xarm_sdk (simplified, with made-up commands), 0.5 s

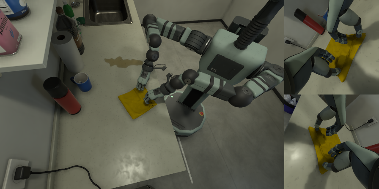R 407 -339 37, 0 0 -100, 99 10 0, 30, tips 13 18 104, 18 61 106, 3 61 105, -11 61 102. L 456 -256 43, 5 -4 -100, -69 72 -6, 30, tips 12 -18 105, 17 -61 106, 3 -61 105, -11 -61 102. Camera 822 -136 755, -44 -22 -87, -55 83 7
right.set_servo_cartesian([406.6, -339.0, 37.3, 179.7, 0.2, 95.7])
right.set_gripper_position(315)
right.move_thumb(12.6, 18.3, 104.2)
right.move_index(17.7, 61.0, 105.5)
right.move_middle(3.3, 60.6, 105.0)
right.move_ring(-10.5, 61.3, 102.4)
left.set_servo_cartesian([456.0, -256.4, 43.2, -176.5, 0.3, -136.1])
left.set_gripper_position(320)
left.move_thumb(12.3, -18.0, 104.5)
left.move_index(17.5, -60.9, 105.6)
left.move_middle(3.2, -61.0, 105.2)
left.move_ring(-10.8, -61.5, 101.9)

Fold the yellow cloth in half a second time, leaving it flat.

right.set_servo_cartesian([411.8, -354.1, 20.8, 176.8, -0.1, 90.7])
right.set_gripper_position(318)
right.move_thumb(12.7, 18.2, 104.2)
right.move_index(17.7, 61.3, 105.5)
right.move_middle(3.3, 60.2, 104.9)
right.move_ring(-10.5, 61.2, 102.4)
left.set_servo_cartesian([458.3, -243.9, 21.7, -176.6, 0.4, -138.3])
left.set_gripper_position(325)
left.move_thumb(12.5, -17.7, 104.6)
